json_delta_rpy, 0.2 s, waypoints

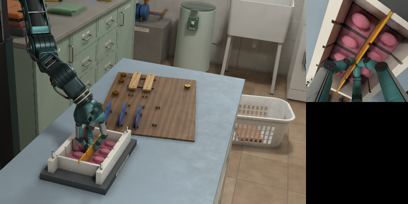R 514 -364 56, 8 3 -100, -100 -1 -8, 6, tips 0 -14 154, 7 4 151, -9 5 151. Base. Camera 984 -1466 800, -22 87 -44, 96 28 8

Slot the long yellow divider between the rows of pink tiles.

{"arm": {"position": {"x": 0.5, "y": -0.6, "z": 0.9}, "rotation": {"roll": -0.7, "pitch": -0.5, "yaw": 0.0}, "grip": 0.12, "thumb": {"thumb_x": 0.0, "thumb_y": -3.5, "thumb_z": -0.9}, "index": {"index_x": 8.0, "index_y": 4.0, "index_z": 1.0}, "middle": {"middle_x": -5.0, "middle_y": 3.0, "middle_z": 1.0}}, "base": {"forward": 0.3, "left": 0.0, "turn_left": 0.0}}
